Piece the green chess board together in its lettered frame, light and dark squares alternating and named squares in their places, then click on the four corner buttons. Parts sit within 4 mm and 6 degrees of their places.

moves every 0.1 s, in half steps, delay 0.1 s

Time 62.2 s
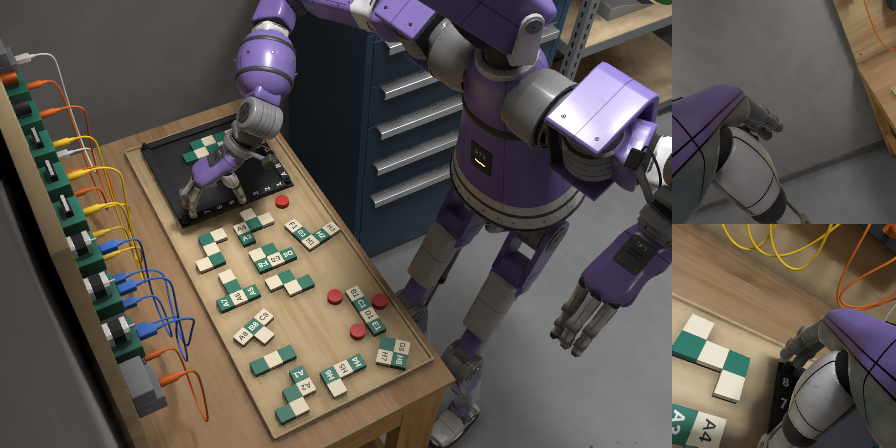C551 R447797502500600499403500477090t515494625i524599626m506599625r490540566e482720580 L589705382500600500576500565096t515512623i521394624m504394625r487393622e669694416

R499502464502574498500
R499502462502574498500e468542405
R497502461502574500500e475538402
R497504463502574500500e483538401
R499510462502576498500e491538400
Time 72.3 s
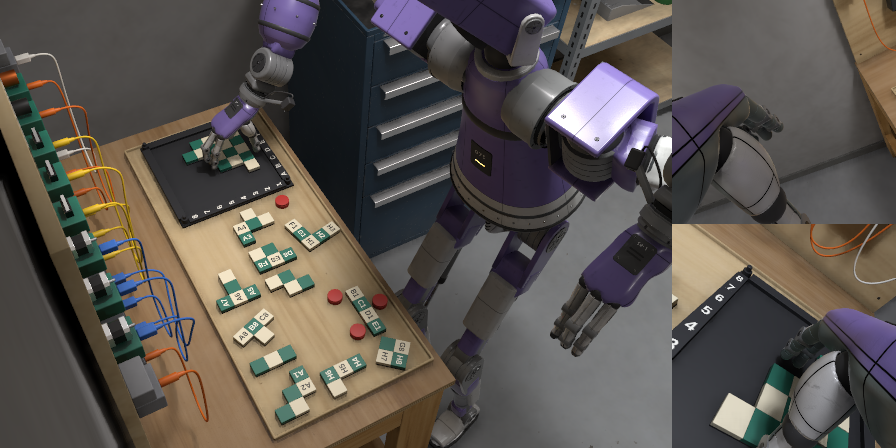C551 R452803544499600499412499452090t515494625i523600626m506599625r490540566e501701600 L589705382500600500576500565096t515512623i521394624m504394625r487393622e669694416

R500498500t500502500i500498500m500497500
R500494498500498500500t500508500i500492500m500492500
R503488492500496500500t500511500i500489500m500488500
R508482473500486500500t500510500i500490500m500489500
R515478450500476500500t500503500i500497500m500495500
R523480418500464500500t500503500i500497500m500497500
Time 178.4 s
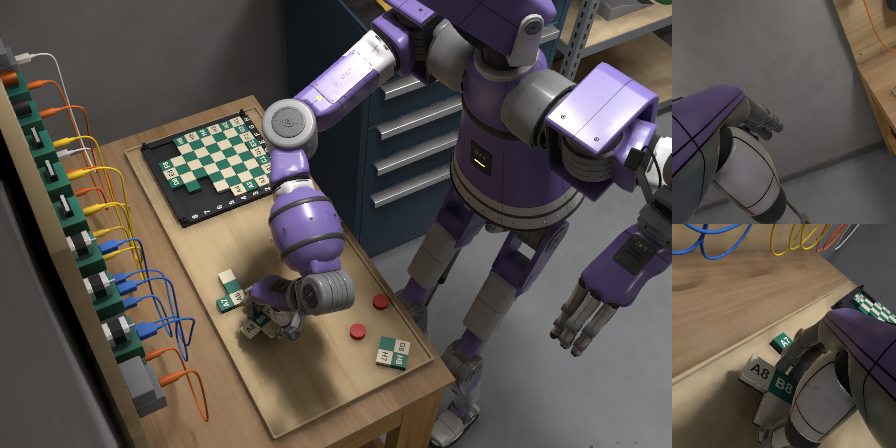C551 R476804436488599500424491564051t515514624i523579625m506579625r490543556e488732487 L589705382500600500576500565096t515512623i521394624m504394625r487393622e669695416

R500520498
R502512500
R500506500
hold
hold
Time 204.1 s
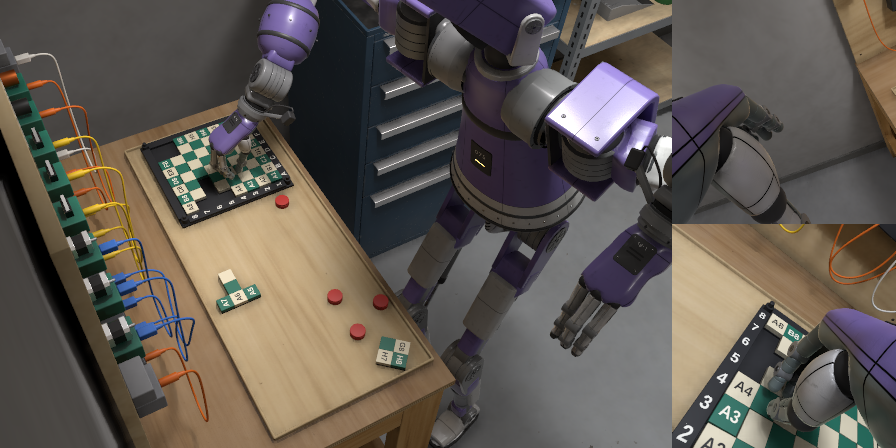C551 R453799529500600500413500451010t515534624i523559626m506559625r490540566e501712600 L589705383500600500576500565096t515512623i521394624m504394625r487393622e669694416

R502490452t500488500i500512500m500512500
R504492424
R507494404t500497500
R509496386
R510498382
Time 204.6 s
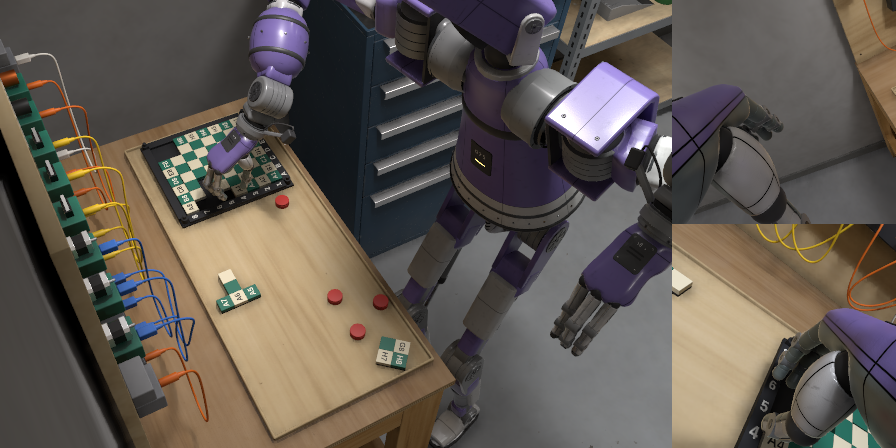C551 R454797508500600500413500451034t515522624i523571626m506571625r490540566e486713586 L589705383500600500576500565096t515512623i521394624m504394625r487393622e669694416

R508500380
R508502380500502500500
R510506382
R509510384
R508514394
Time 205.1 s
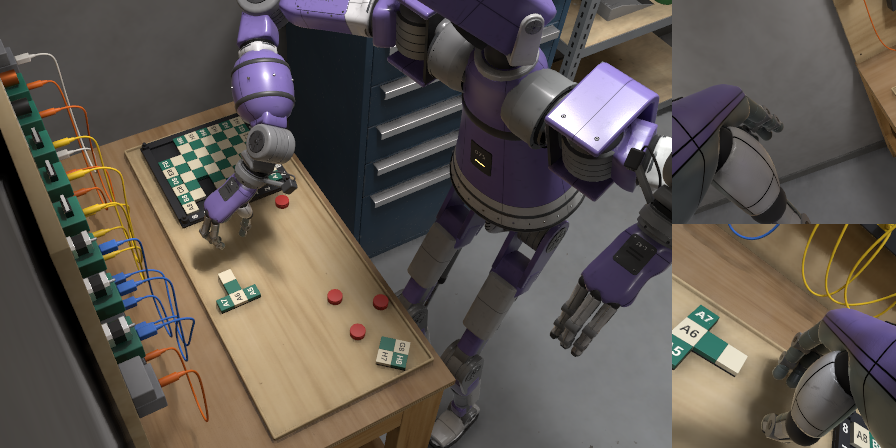C551 R456799476500600500413500451034t515522624i523571626m506571625r490540566e470717556 L589705382500600500576500565096t515512623i521394624m504394625r487393622e669694416

R506514410
R505512434
R503506460
R502504482
hold
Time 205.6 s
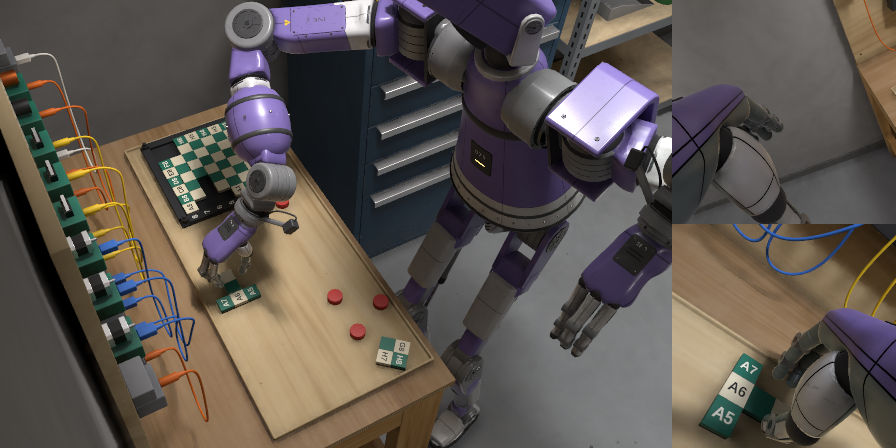C551 R458801461500600500413500451034t515522624i523571626m506571625r490540566e468720541 L589705382500600500576500565096t515512623i521394624m504394625r487393622e669694416

hold
hold
R500512502498500502500
R500522502497500504500e501508496
R500526500
R498524498
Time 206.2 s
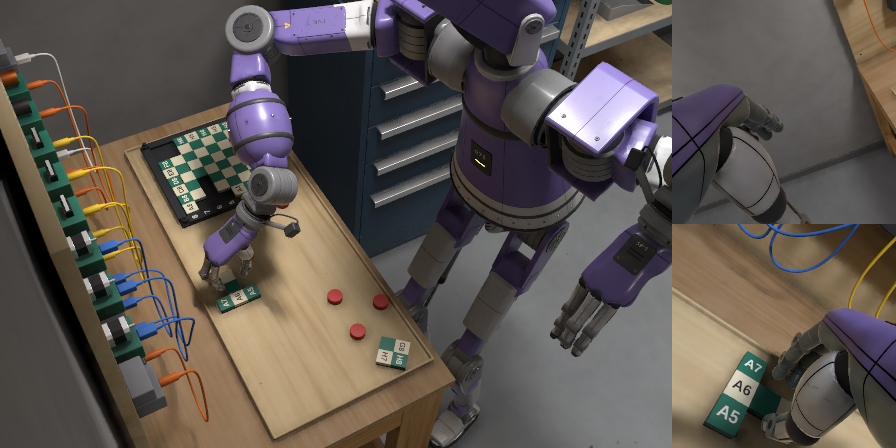C551 R457804461498600499413498451034t515522624i523571626m506571625r490540566e468722540 L589705383500600500576500565096t515512623i521394624m504394625r487393622e669695416

R500522500
R500516500
hold
hold
hold
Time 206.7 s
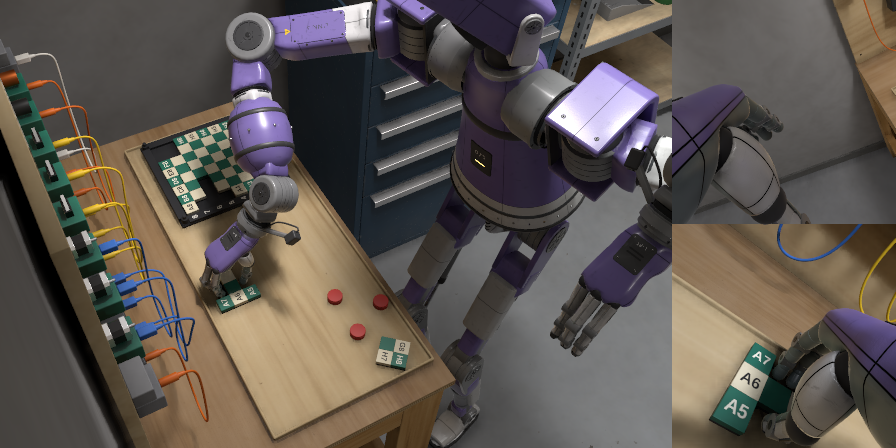C551 R457808461498600499413498451034t515522624i523571626m506571625r490540566e468724539 L589705382500600500576500565096t515512623i521394624m504394625r487393622e669695416

Rt500506500i500494500m500495500
hold
Ri500494500m500495500
Rt500502500m500495500
Rm500499499
Rt501508498i500496499m500498499r500500498
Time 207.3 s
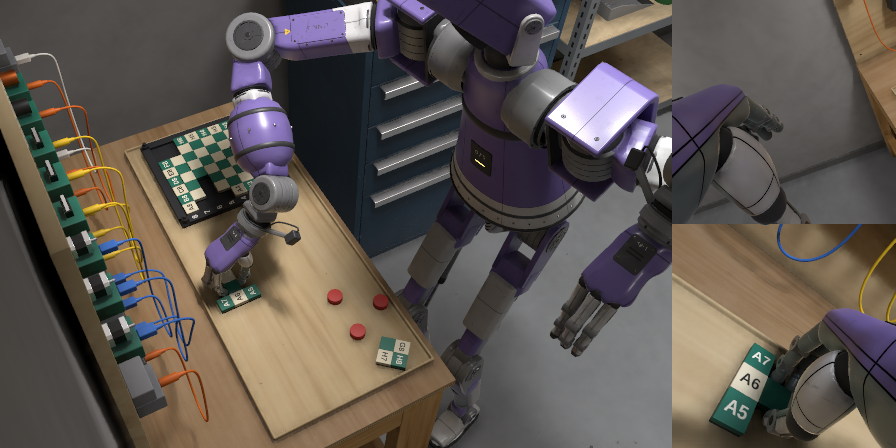C551 R457808461498600499413498451025t515526625i524566626m506566625r490540566e468724539 L589705382500600500576500565096t515512623i521394624m504394625r487393622e669695416

Rt501514496i499494498m500496498r500500497
Rt501515496i499493498m500494498
Rt501515496i499492498m499493498r500500497
Ri499491498r500500497
hold
Rr500500497
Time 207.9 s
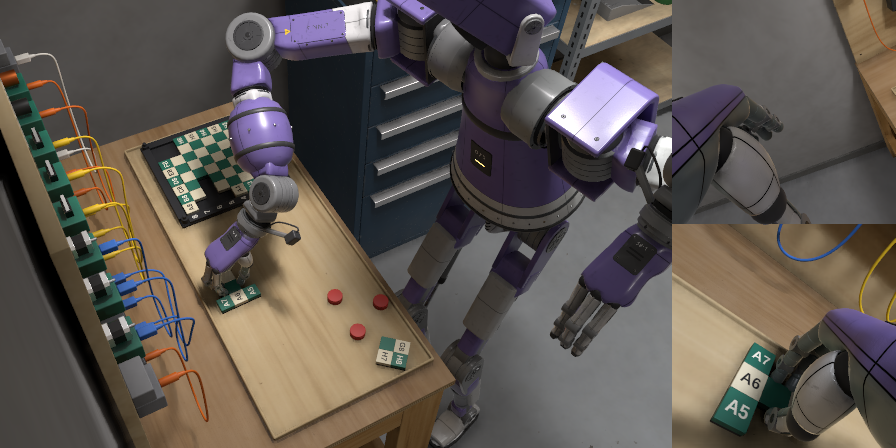C551 R457808461498600499413498451023t515528624i524565626m506566625r490540561e468724539 L589705382500600500576500565096t515512623i521394624m504394625r487393622e669695416

hold
R500498500
R500492500t502514496r500501497
R500480500
R500470500
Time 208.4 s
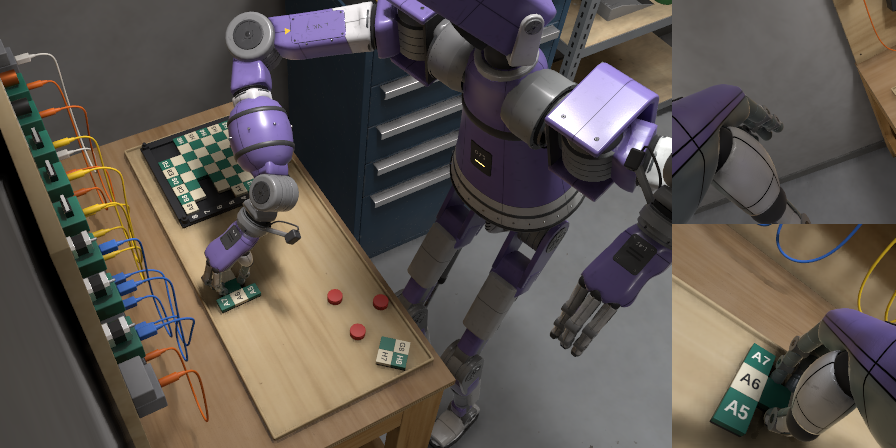C551 R457806461498600499413498451023t515528624i524565626m506566625r490541557e468723540 L589705382500600500576500565096t515512623i521394624m504394625r487393622e669695416

R500468500r500501499
R500472500
R500480500
R500490500
hold
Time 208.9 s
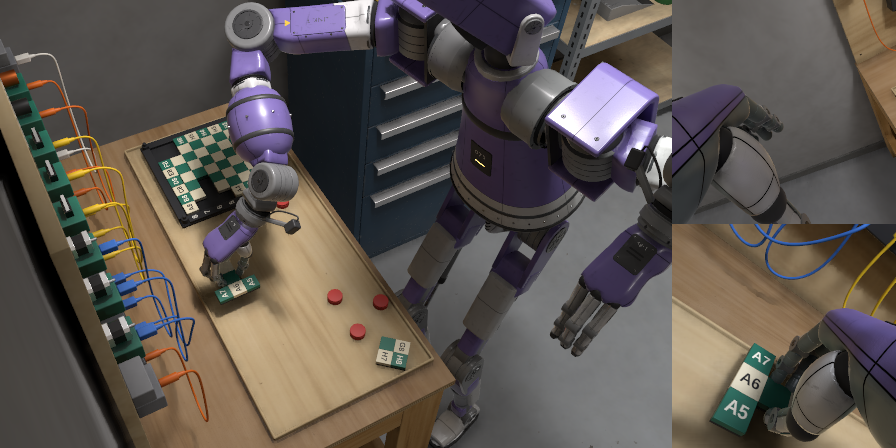C551 R457800461498600499413498451023t515528624i524565626m506566625r490542556e468721542 L589705382500600500576500565096t515512623i521394624m504394625r487393622e669695416

hold
R496496512
R492494527e501488526
R485490552e505484555
R478488578e512482578
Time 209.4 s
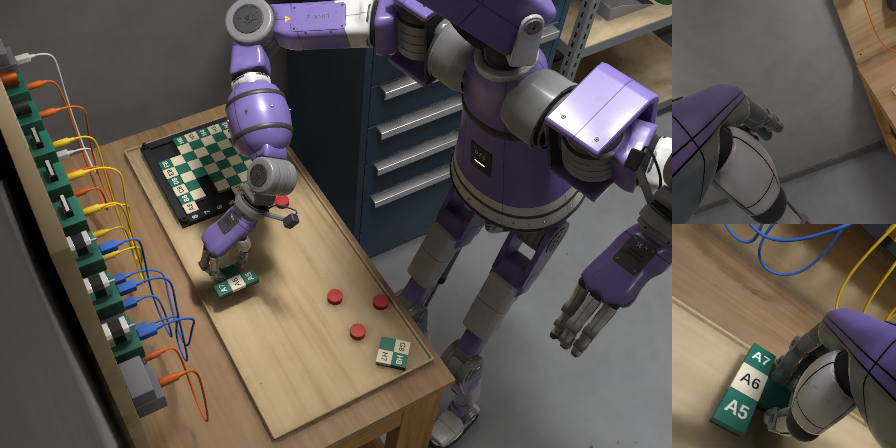C551 R456799467498600499413498451023t515528624i524565626m506566625r490542556e468719547 L589705382500600500576500565096t515512623i521394624m504394625r487393622e669695416

R471488599e522484604
R467494609498500500500e532484607
R467496615498502500500
R467498615
R467500615
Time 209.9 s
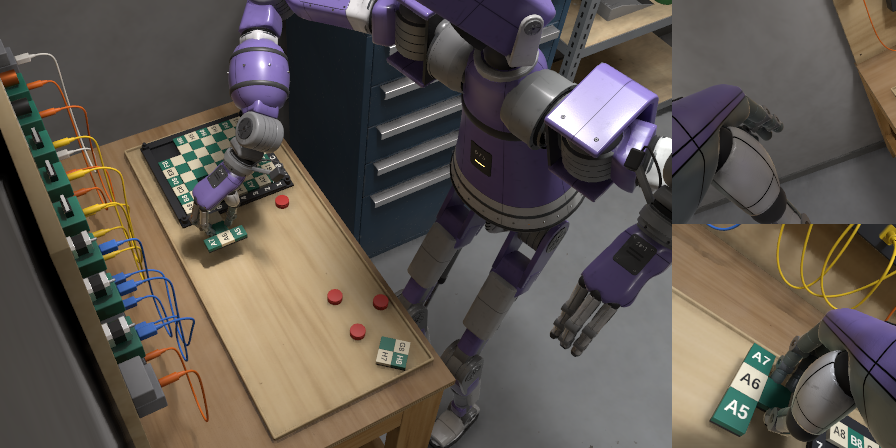C551 R449797492498600498412497452023t515528624i524565626m506566625r490542556e475715570 L589705383500600500576500565096t515512623i521394624m504394625r487393622e669695416

R467504615
R470508607
R474512587498502500500
R480516562
R487518541
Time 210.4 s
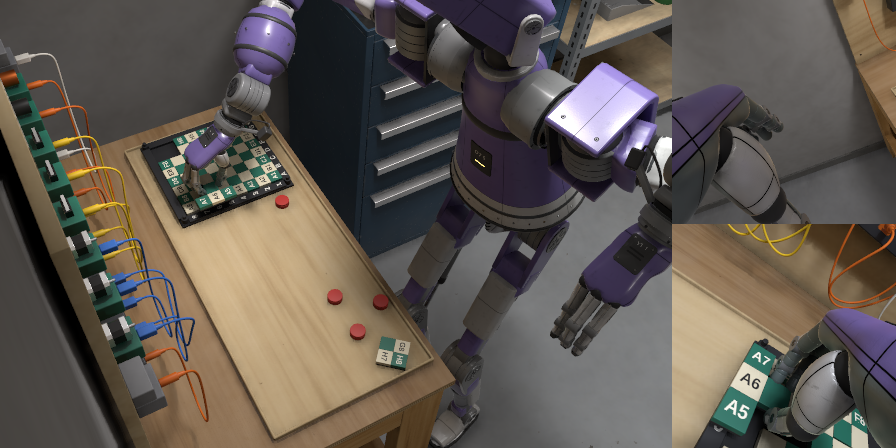C551 R441799519498600497412497453023t515528624i524565626m506566625r490542556e489713590 L589705383500600500576500565096t515512623i521394624m504394625r487393622e669695416

R496514518
R499510506
hold
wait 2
R500502500
R500506498
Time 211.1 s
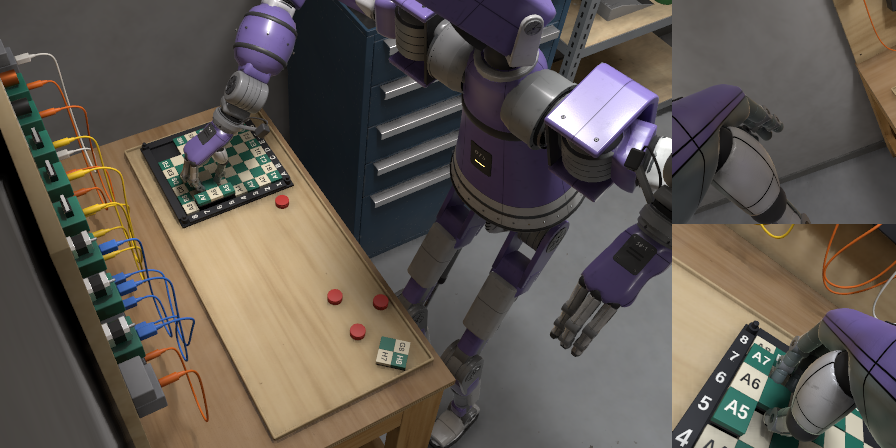C551 R440802523498600497412497453023t515528624i524565626m506566625r490542556e491713592 L589705382500600500576500565096t515512623i521394624m504394625r487393622e669695416

R500508500
R500508500
hold
R500502500
hold
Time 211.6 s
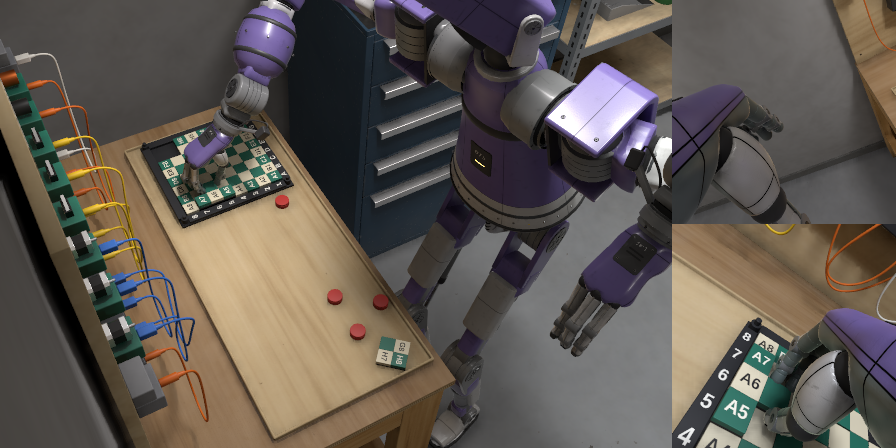C551 R440804522498600497412497453023t515528624i524565626m506566625r490542556e490713591 L589705382500600500576500565096t515512623i521394624m504394625r487393622e669695416

hold
hold
R498500502
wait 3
Rt500507499i499496499m500497499
Rt500499500i500499500m500499500
Ri500501500m500501500
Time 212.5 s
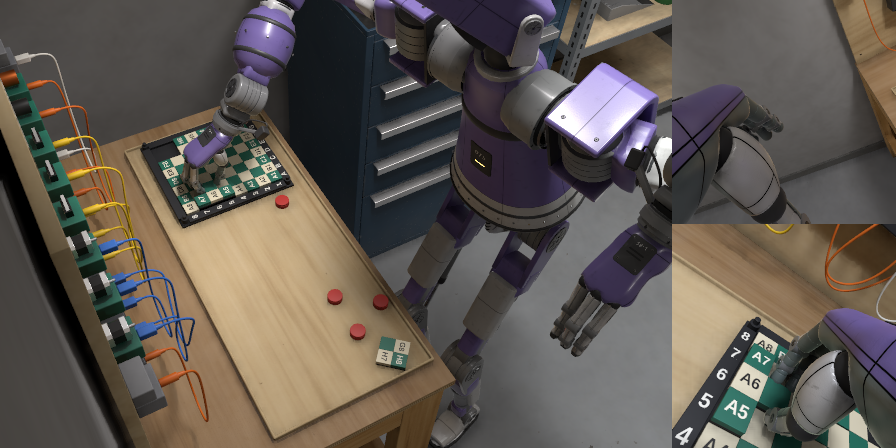C551 R440804523498600497412497453023t515527624i523565626m506566625r490542556e490713591 L589705382500600500576500565096t515512623i521394624m504394625r487393622e669695416

Rt500499500i500502500m500502500
Rt500499500i500503500m500503500
Rt500498500i500503500m500503500
Rt500495500i500504500m500503500
hold
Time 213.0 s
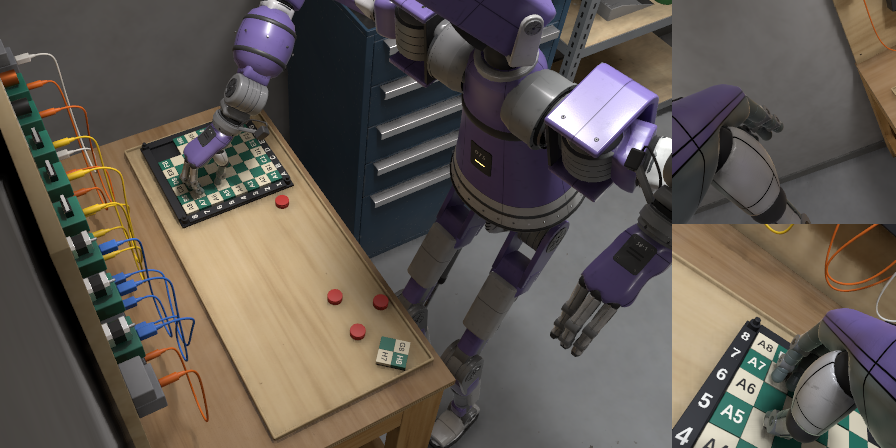C551 R440804523498600497412497453028t515525624i524569626m506569625r490542556e490713591 L589705382500600500576500565096t515512623i521394624m504394625r487393622e669695416

Rt500495500
hold
hold
Rt501499500
R500498500
R500494500t501500500
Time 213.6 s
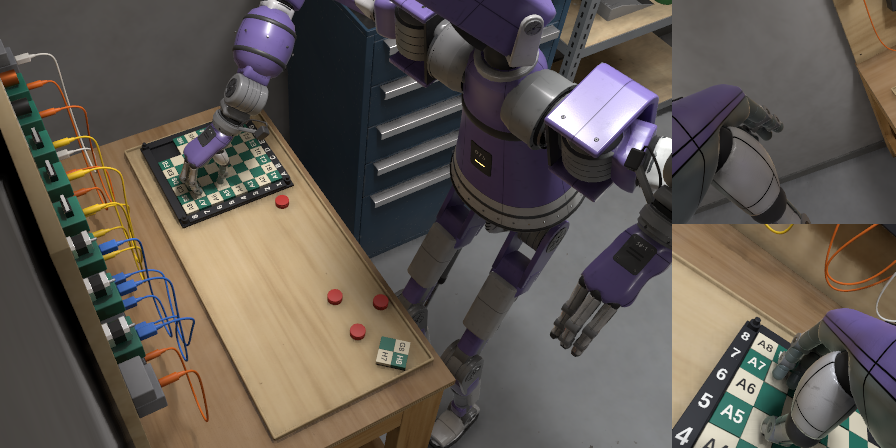C551 R440804523498600497412497453036t515520624i524571626m506571625r490542556e490713591 L589705382500600500576500565096t515512623i521394624m504394625r487393622e669695416

R500494500t500502500i500501500r500499502
Rr500499505
Ri500500499r500498506
Rr500499506
Rr500499505
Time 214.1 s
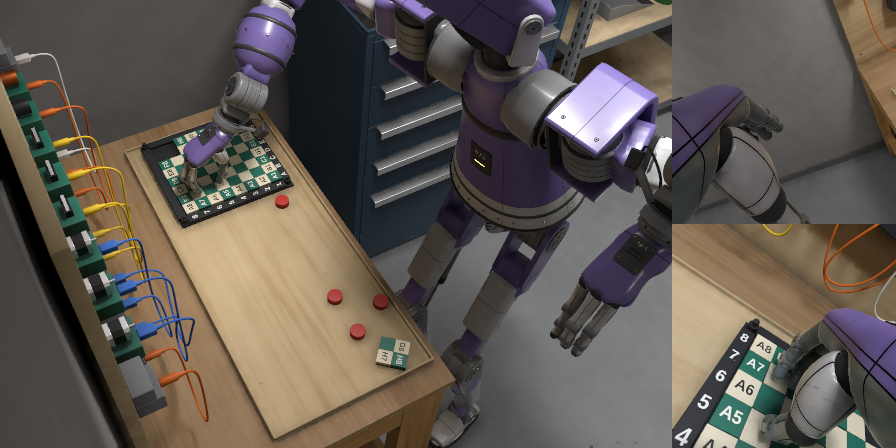C551 R440803523498600497412497453034t515522624i524572625m506571625r490540561e491713591 L589705382500600500576500565096t515512623i521394624m504394625r487393622e669695416

R502496500t500495500i500506500m500506500
R502492498500498500500t500489500i500511500m500512500r500500502
R512484487500490500500t500487500i500513500m500513500
R528480469500480500500
R549478448500470500500i500504500
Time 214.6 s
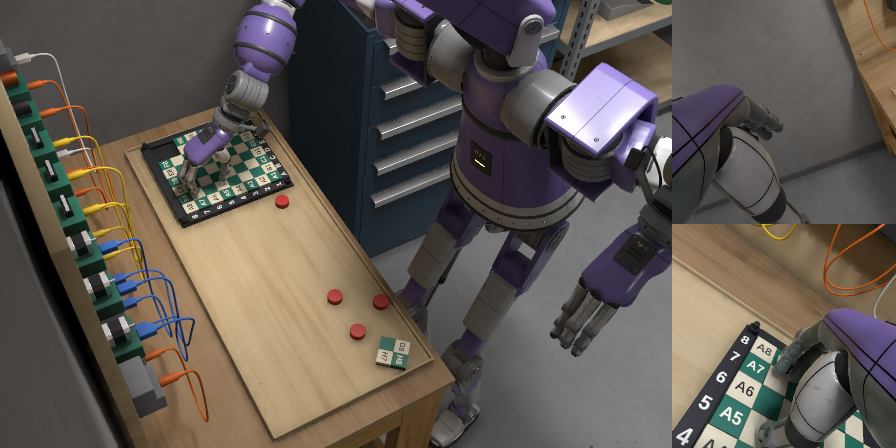C551 R442800521498600497414497449057t515511624i524583625m506583625r490540566e492713592 L589705383500600500576500565096t515512623i521394624m504394625r487393622e669695416

R570482429500464500500
R584488414502460500500
R591496407502460498500
R596500402500458498500e455510446
R594500404500458500500e450506435
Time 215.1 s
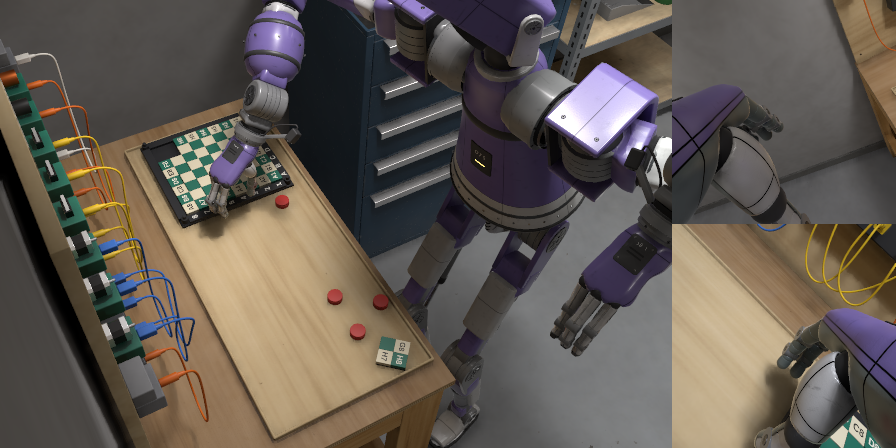C551 R459797503499600498434498425062t515508624i524585625m506585625r490540566e487714588 L589705383500600500576500565096t515512623i521394624m504394625r487393622e669695416

R596498402500458500500e448508424
R596502404500460498500e449512413
R593500405500462498500e453514401
R596500402500466500500e455514387
R596500404502474500500
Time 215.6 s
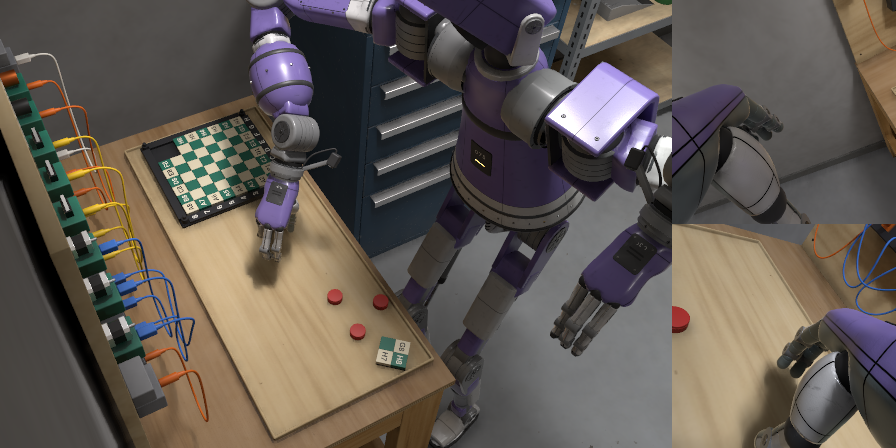C551 R484797477500600498465498406062t515508624i524585625m506585625r490540566e474717566 L589705383500600500576500565096t515512623i521394624m504394625r487393622e669694416

R596498402500486500500
R598500402500494500500
R596502404e505538357
R593504405500500500500e519534355
R596506402e535534357
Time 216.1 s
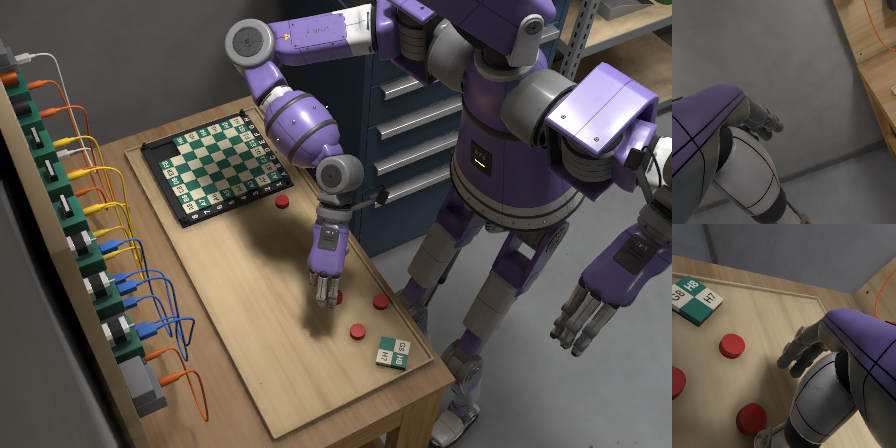C551 R512797448500600499478499403062t515508624i524585625m506585625r490540566e470727523 L589705383500600500576500565096t515512623i521394624m504394625r487393622e669695416

R591512409e547536373
R579512420500500500500e550530394
R567514436e547526420
R542510457e533516450
R521506479
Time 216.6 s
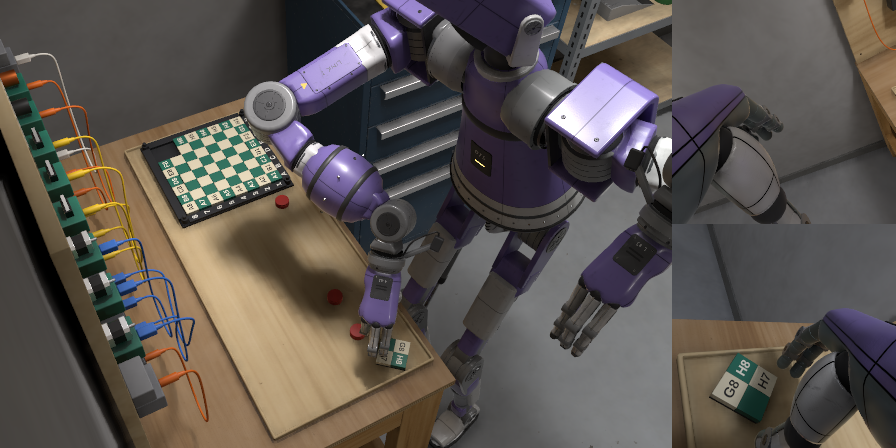C551 R531800429500600501477501403062t515508624i524585625m506585625r490540566e480733499 L589705382500600500576500565096t515512623i521394624m504394625r487393622e669695416

hold
hold
R498500500
hold
R500506500
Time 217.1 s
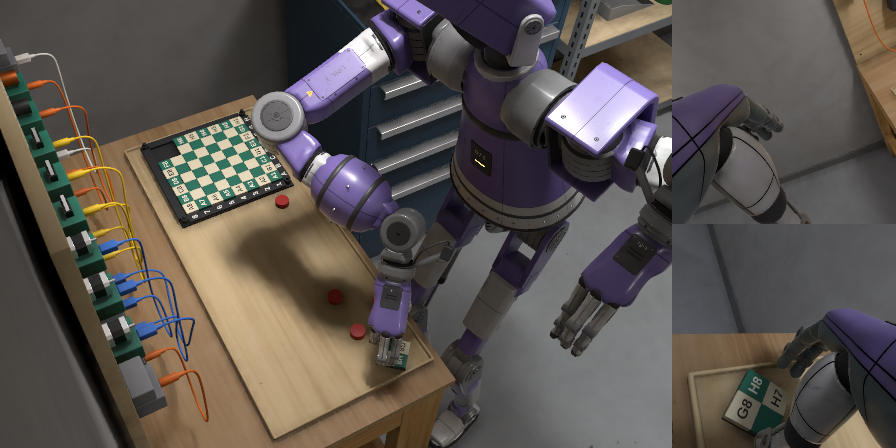C551 R534801426500600500477500403062t515508624i524585625m506585625r490540566e482734496 L589705382500600500576500565096t515512623i521394624m504394625r487393622e669695416

R498516500498500502500
R498524500
R500526502
R500524500
R500518500
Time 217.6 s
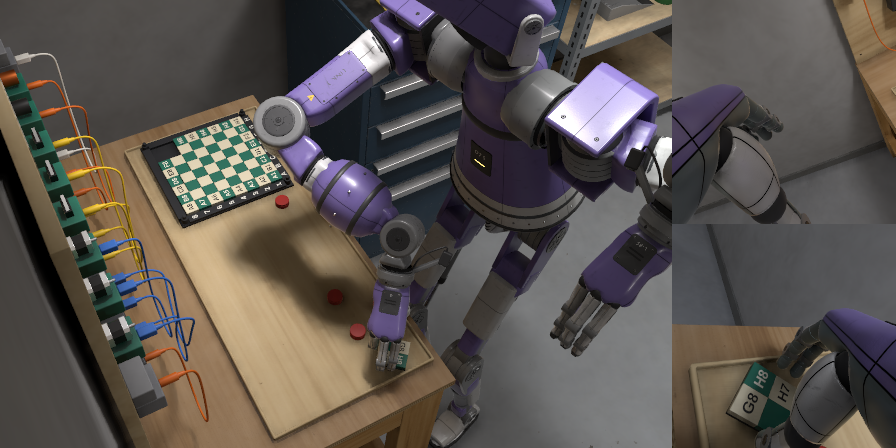C551 R534807426499600499477499403062t515508624i524585625m506585625r490540566e483738497 L589705382500600500576500565096t515512623i521394624m504394625r487393622e669695416

R500512500
hold
hold
hold
Rt500506500i500494500m500495500
hold
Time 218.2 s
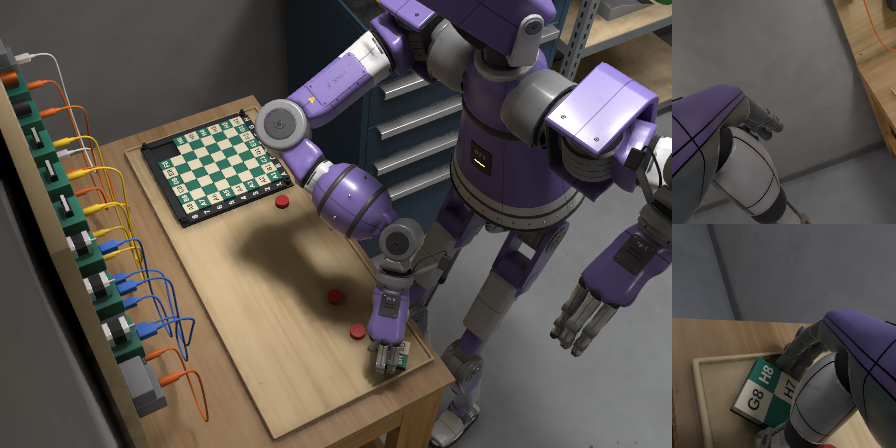C551 R534808426499600499477499403060t515509624i524584625m506584625r490540566e483739497 L589705382500600500576500565096t515512623i521394624m504394625r487393622e669695416

Rt500506500m500495500
Rt499500500i500495500m500495500
Rt500503500i500498500m500499500
Rt500509499i500497500m500497499r500500498
Rt501516499i499495500m500495499r500500497
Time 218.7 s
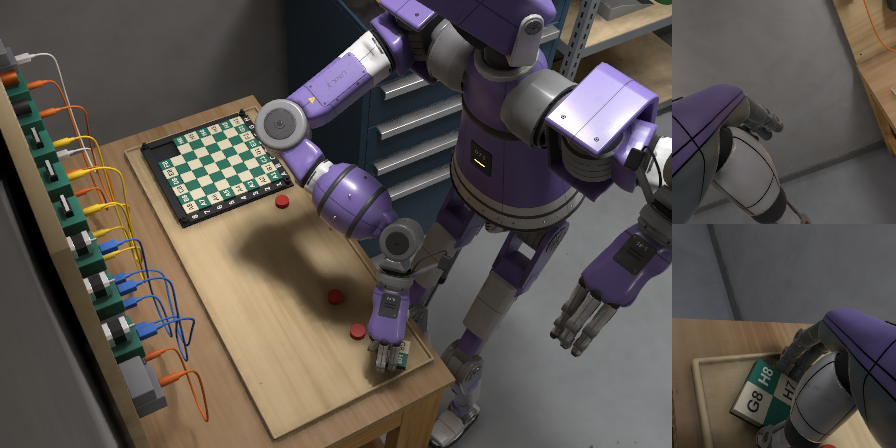C551 R534808426499600499477499403052t515512624i524579625m506580625r490540565e483739497 L589705382500600500576500565096t515512623i521394624m504394625r487393622e669695416

Rt501516498
Rt501515498i499492499m500492498r500500497
Ri500491499r500500497
hold
Rt501515498r500500497
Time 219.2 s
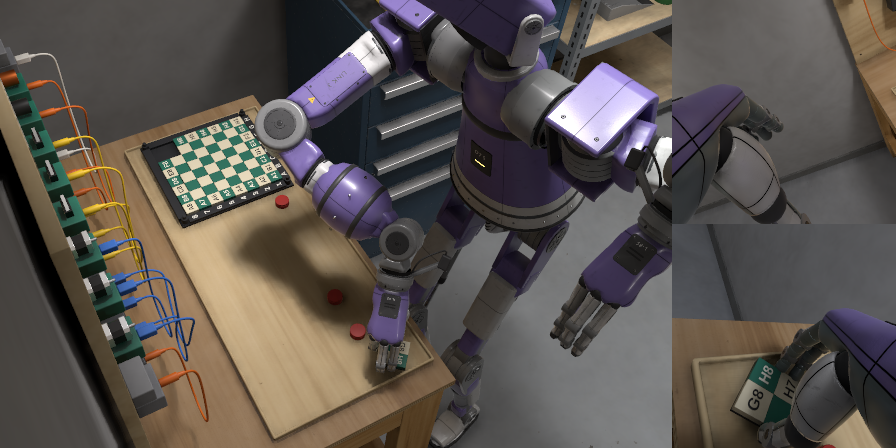C551 R534808426499600499477499403051t515514624i524579625m506580625r490540560e483739497 L589705382500600500576500565096t515512623i521394624m504394625r487393622e669695416

hold
R500496500
R500490500i499492499r500501498
R500482500
R500472500
R500468500r500501499e492478497
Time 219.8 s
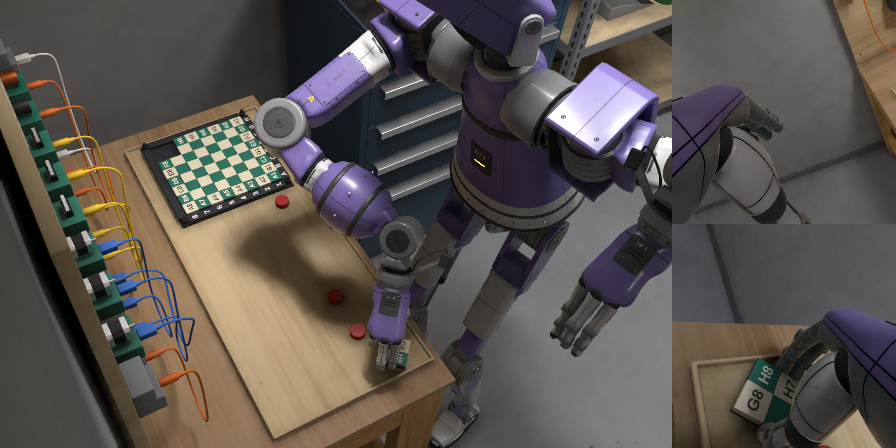C551 R533806426499600499477499403051t515514624i524579625m506580625r490541557e483738497 L589705382500600500576500565096t515512623i521394624m504394625r487393622e669695416

R500470500e493478495
R500480500e496486497
Rr500501499e498494500
hold
hold
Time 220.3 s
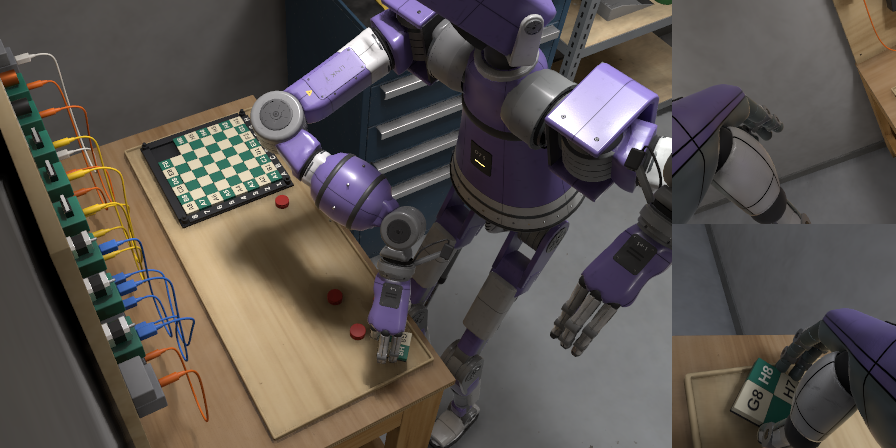C551 R533800426499600499477499403051t515514624i524579625m506579625r490543556e482734497 L589705382500600500576500565096t515512623i521394624m504394625r487393622e669695416

hold
R491496509500508500500
R477492523500520500500
R455490547500538500500
R437490566500552500500e477508549
